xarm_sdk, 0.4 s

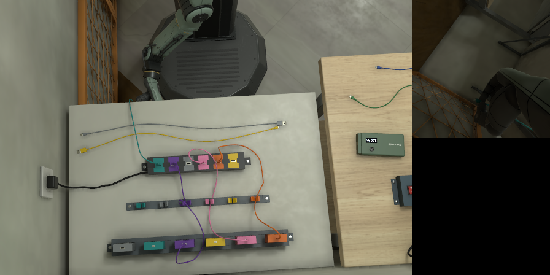R 385 -292 543, 70 -70 -14, 71 70 0, 0, tips 22 47 128, 25 64 131, 8 53 79, -13 50 71. Base. Camera 818 -55 2269, -20 1 -98, 5 100 0
arm.set_servo_cartesian([384.5, -292.0, 543.4, 178.7, 81.8, 133.3])
arm.set_gripper_position(0)
arm.move_thumb(22.3, 46.5, 128.2)
arm.move_index(25.1, 64.1, 130.5)
arm.move_middle(7.8, 52.8, 79.1)
arm.move_ring(-13.3, 49.5, 70.7)
base.move(0.0, 0.0, 0.0)

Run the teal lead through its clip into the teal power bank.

arm.set_servo_cartesian([414.4, -278.4, 549.4, 159.3, 80.8, 108.5])
arm.move_thumb(23.3, 54.5, 124.7)
arm.move_index(26.8, 55.3, 125.7)
arm.move_middle(7.9, 53.9, 76.0)
arm.move_ring(-13.4, 51.2, 67.0)
